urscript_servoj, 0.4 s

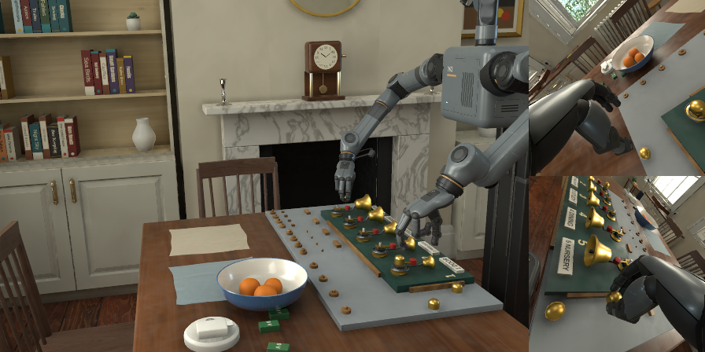R joints 10 78 -55 95 -58 26 101, 412 -284 78, 0 0 -100, 53 85 0, 18, tips 17 29 123, 25 63 124, 6 64 124, -13 42 57. L joints 13 104 -60 110 23 -12 79, 473 475 183, 0 0 -100, -100 -3 0, 63, tips 17 -7 124, 27 -86 125, 6 -87 125, -13 -40 67. Torso joints 763. Base. Camera 1011 1602 654, -14 -96 -24, -99 15 -3
servoj([0.1737, 1.3585, -0.9525, 1.6596, -1.0171, 0.4497, 1.7586]) # right
rq_move(207) # right
set_thumb([0.017, 0.029, 0.123]) # right
set_index([0.025, 0.063, 0.124]) # right
set_middle([0.006, 0.064, 0.124]) # right
set_ring([-0.013, 0.042, 0.057]) # right
servoj([0.2205, 1.8073, -1.0489, 1.9243, 0.3970, -0.2068, 1.3723]) # left
rq_move(88) # left
set_thumb([0.017, -0.007, 0.124]) # left
set_index([0.027, -0.086, 0.125]) # left
set_middle([0.006, -0.087, 0.125]) # left
set_ring([-0.013, -0.040, 0.067]) # left
set_torso([0.763])
set_base([0.000, 0.000, 0.0000])

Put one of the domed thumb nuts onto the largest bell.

servoj([0.4936, 1.1405, -1.0305, 1.3976, -1.1196, 1.0591, 1.2991]) # right
rq_move(245) # right
set_thumb([0.019, 0.048, 0.117]) # right
set_index([0.024, 0.055, 0.121]) # right
set_middle([0.006, 0.053, 0.120]) # right
servoj([0.2191, 1.8072, -1.0482, 1.9233, 0.3956, -0.2055, 1.3735]) # left
set_middle([0.006, -0.088, 0.125]) # left
set_ring([-0.013, -0.040, 0.066]) # left
set_base([0.000, 0.000, 0.0001])
